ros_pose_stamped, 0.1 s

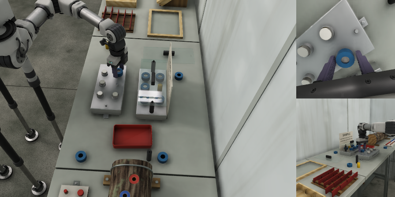R 562 263 65, 0 0 -100, 10 100 0, 50. Base. Camera 956 -529 968, -18 60 -78, 94 33 4
pose: {position: {x: 0.5616, y: 0.2630, z: 0.0655}, orientation: {x: -0.048, y: -0.999, z: -0.002, w: 0.001}}
gripper: {position: 0.0498}
base: {forward: 0.0000, left: 0.0000, turn_left: 0.000}

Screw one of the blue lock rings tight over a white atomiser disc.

pose: {position: {x: 0.5618, y: 0.2632, z: 0.0676}, orientation: {x: 0.090, y: -0.996, z: -0.002, w: 0.002}}
base: {forward: 0.0001, left: 0.0002, turn_left: 0.000}
